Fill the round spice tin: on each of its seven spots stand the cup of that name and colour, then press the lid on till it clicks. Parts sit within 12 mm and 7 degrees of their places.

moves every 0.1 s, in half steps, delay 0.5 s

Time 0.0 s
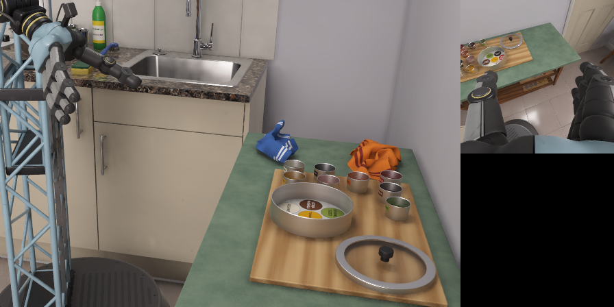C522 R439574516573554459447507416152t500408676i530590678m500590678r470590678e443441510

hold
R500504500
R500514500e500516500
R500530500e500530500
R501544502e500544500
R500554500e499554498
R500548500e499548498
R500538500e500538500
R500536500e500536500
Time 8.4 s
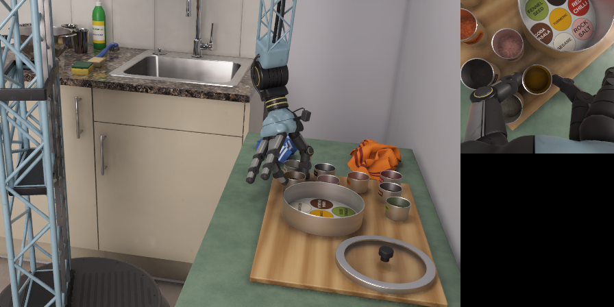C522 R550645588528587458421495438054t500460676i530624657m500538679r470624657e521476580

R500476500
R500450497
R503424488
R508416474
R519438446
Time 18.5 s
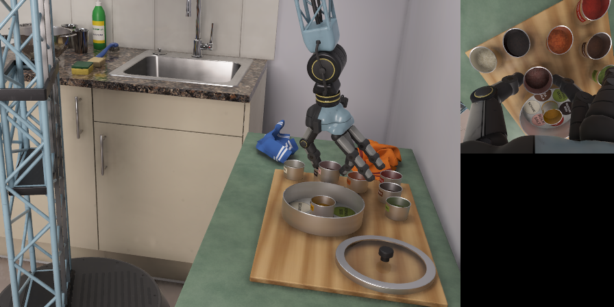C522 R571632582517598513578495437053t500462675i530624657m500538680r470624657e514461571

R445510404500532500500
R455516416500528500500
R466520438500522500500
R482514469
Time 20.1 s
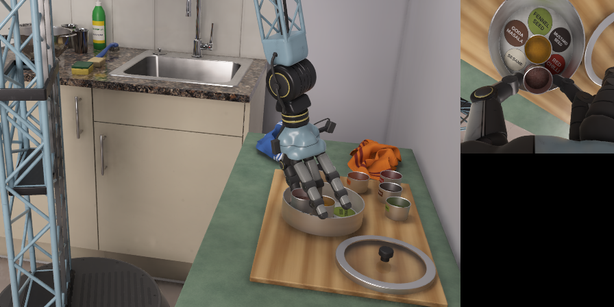C522 R550638543521598505542496409053t500462675i530624657m500538680r470624657e497460547

hold
R500500500
hold
Rt500495500m500505500
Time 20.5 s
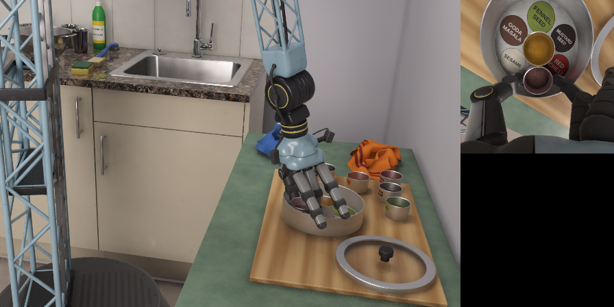C522 R550643543521598505542496409053t500462675i530624657m500538680r470624657e498466546

Rt500491500m500507500
Rt500489500m500508500
Rt500494500m500504500
Rt500499500m500501499
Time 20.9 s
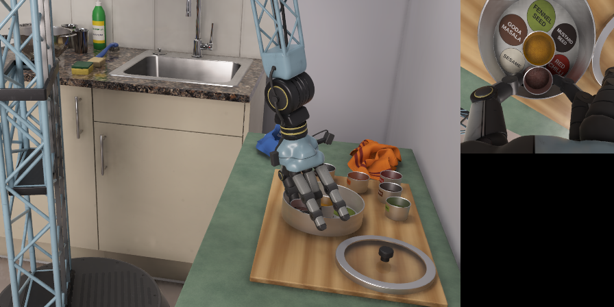C522 R550644543521598505542495409053t500462675i530624657m500538680r470624657e498467546

Rt500502501m500499499
hold
hold
Rt500501500
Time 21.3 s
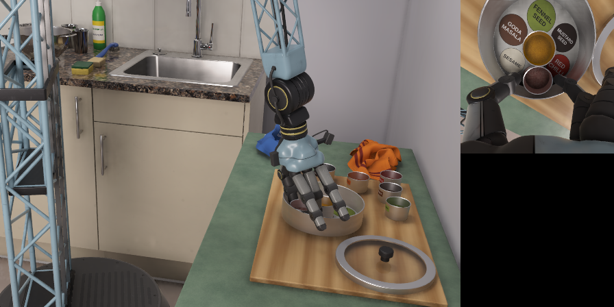C522 R550644543521598505542495409067t500454675i530624657m500545680r470624657e498467546

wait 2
R501486502
R500472507
R501452522498508501500
R501444542498516504500
R505448571498522504500
R504466592499524506500
R503484605499526506500
R505494606499526506500
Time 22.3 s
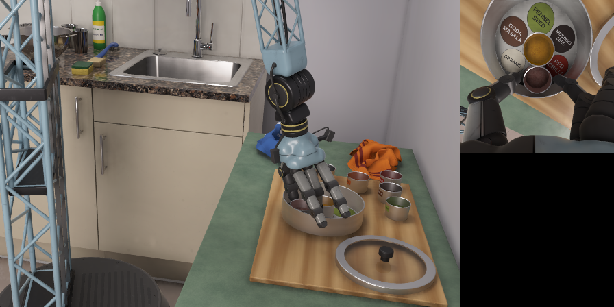C522 R550641543521598505542495409065t500456676i530624657m500544679r470624657e498465547

R505498611499526506500
R504500609498524507500
R504500609499524506500
R505502606498526504500
